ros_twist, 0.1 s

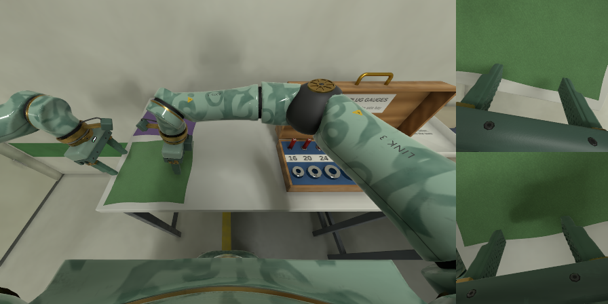R 417 160 55, -2 14 -99, 100 3 -1, 71. L 414 364 55, -1 -22 -98, -100 -2 1, 71. Base. Head 0 54. Camera 148 0 480, 58 0 -81, 0 -100 0

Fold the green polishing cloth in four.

right_twist: {linear: {x: 0.000, y: -0.009, z: -0.076}, angular: {x: 0.00, y: -0.04, z: 0.04}}
right_gripper: {position: 0.071}
left_twist: {linear: {x: -0.001, y: -0.003, z: -0.080}, angular: {x: 0.00, y: 0.00, z: 0.00}}
left_gripper: {position: 0.071}
cmd_vel: {linear: {x: 0.000, y: 0.000}, angular: {z: 0.00}}
head: {pan: 0.00, tilt: 0.00}
